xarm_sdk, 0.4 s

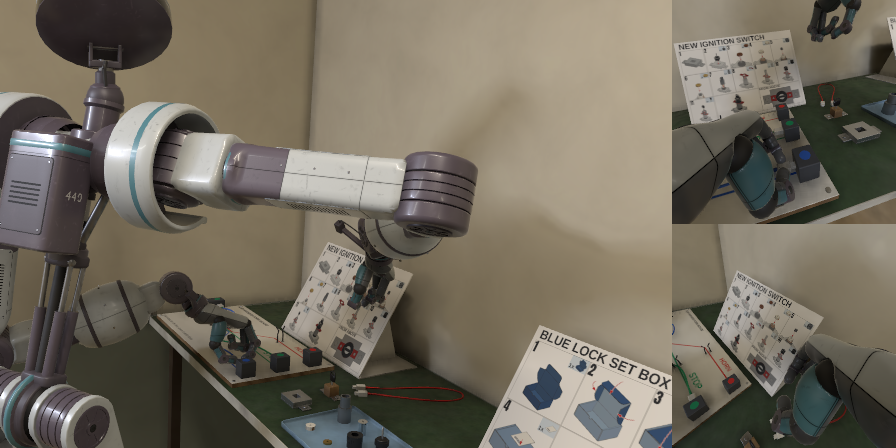R 497 -394 1008, -5 32 -95, 99 -12 -9, 11, tips 24 36 134, 26 80 135, 9 54 93. L 424 -108 829, -15 -40 -90, -85 51 -8, 1, tips 25 -42 133, 27 -71 136, 8 -56 78. Base. Camera -975 -980 1481, 90 41 -17, 42 -91 6
right.set_servo_cartesian([496.8, -394.0, 1008.1, -174.6, -18.3, 81.5])
right.set_gripper_position(77)
right.move_thumb(24.5, 36.1, 133.6)
right.move_index(25.9, 80.3, 135.2)
right.move_middle(8.7, 54.3, 92.9)
left.set_servo_cartesian([424.3, -108.4, 829.1, -174.7, -24.7, -123.3])
left.set_gripper_position(8)
left.move_thumb(25.1, -42.2, 133.0)
left.move_index(26.9, -71.1, 136.0)
left.move_middle(8.4, -56.4, 78.2)
base.move(0.0, 0.0, 0.0)

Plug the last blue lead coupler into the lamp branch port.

right.set_servo_cartesian([496.4, -394.8, 1007.9, -174.7, -18.3, 81.5])
right.set_gripper_position(78)
right.move_thumb(24.4, 36.1, 133.7)
right.move_index(25.7, 80.6, 135.0)
right.move_middle(8.0, 54.0, 92.8)
left.set_servo_cartesian([422.0, -112.7, 827.8, -179.9, -24.9, -121.0])
left.set_gripper_position(1)
left.move_thumb(29.0, -61.3, 124.0)
left.move_index(30.9, -53.1, 125.0)
left.move_middle(8.5, -56.4, 78.4)
